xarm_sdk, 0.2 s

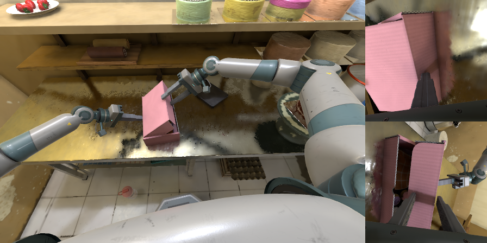R 614 -40 174, 1 78 -62, 1 62 78, 54. L 611 128 67, 25 -74 -62, 1 65 -76, 0. Base. Head -12 54. Camera 127 -14 662, 57 -12 -81, -20 -98 0
right.set_servo_cartesian([613.8, -40.0, 174.1, 128.3, 0.1, 179.2])
right.set_gripper_position(360)
left.set_servo_cartesian([610.7, 127.9, 67.5, -129.2, 9.9, -169.2])
left.set_gripper_position(0)
base.move(0.0, 0.0, 0.0)
head.move(-11.5, 54.3)

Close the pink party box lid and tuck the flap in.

right.set_servo_cartesian([613.8, -40.7, 165.0, 128.1, 0.1, 179.2])
right.set_gripper_position(361)
left.set_servo_cartesian([610.8, 127.8, 67.4, -129.1, 9.9, -169.2])
left.set_gripper_position(3)
